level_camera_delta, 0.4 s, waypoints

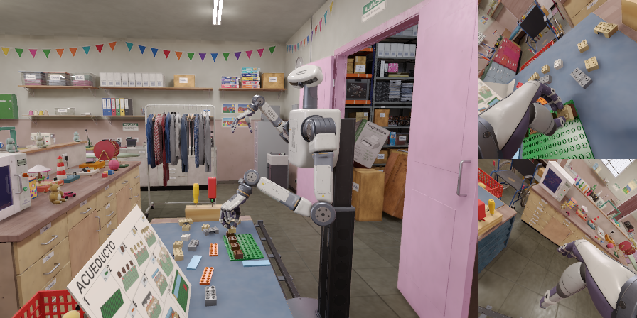R 22 70 1885, 0 100 0, -100 0 -7, 96, tips 15 -12 123, 21 106 124, 4 106 125, -13 107 122, -28 104 102. L -34 450 1201, 6 100 -5, 95 -4 31, 14, tips 14 -29 124, 23 -56 121, 6 -60 122, -10 -41 61, -21 -40 55. Base. Camera 522, 0 13 99, 100 0 0

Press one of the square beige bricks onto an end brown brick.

R501502501 L502525491499494493498t502494499i501493503m500498502r500500501l500500501 B500500500
